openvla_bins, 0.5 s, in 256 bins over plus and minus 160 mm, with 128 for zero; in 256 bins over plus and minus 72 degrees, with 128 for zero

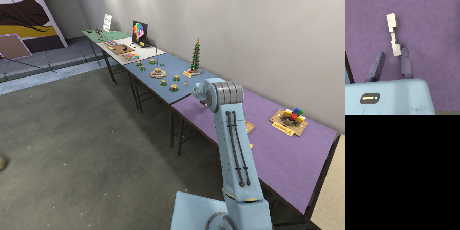R 260 -89 889, 51 26 82, 62 55 -56, 40. Camera 618, 0 -71 -71

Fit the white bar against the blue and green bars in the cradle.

128 135 142 128 128 128 140
